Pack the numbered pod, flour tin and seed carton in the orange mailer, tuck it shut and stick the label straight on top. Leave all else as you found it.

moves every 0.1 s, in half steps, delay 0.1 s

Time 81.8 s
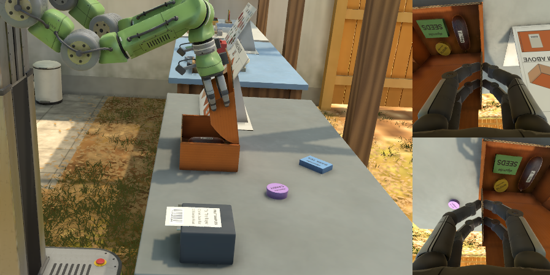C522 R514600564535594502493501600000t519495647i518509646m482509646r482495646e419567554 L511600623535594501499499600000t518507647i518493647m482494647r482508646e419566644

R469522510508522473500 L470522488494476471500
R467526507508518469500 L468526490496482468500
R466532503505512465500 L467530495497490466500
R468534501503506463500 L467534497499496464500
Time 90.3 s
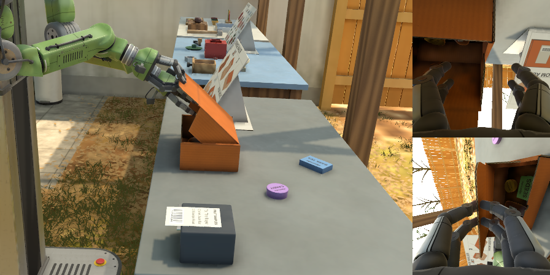C522 R487591586590544504456590499000t519491645i518504644m482504644r482491646e379568527 L497617622585553504494502600110t519563647i518437646m482437646r482563647e380575661

L484490498
L465478499
L452470503
L443466510498498502500
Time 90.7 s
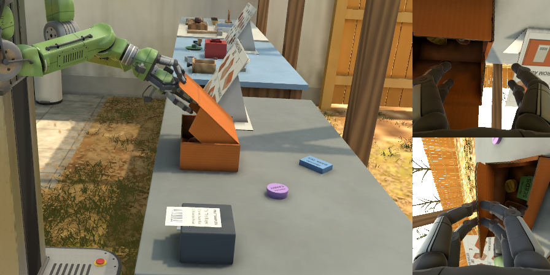C522 R487591586590544504456590499000t519490645i518504644m482504644r482491646e379567527 L492613622585553504494502600110t519563647i518437646m482437646r482563647e377573666

L446468534499496506500
L457474571500492514500
L482478589499490520500
L516474585501490522500
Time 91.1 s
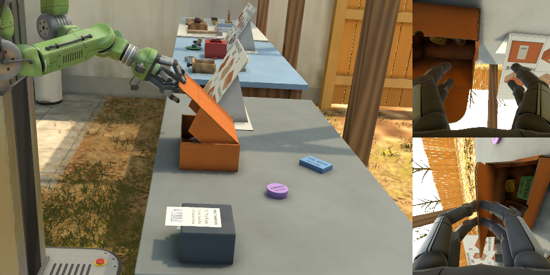C522 R487591586590544504456590499000t519491645i518504644m482504644r482491646e379567527 L482608632580560507490502599110t519563647i518437646m482437646r482563647e366568668

L549470564503492524500
L578468537504496528500
L597468513504498530500
L602472490503500532500
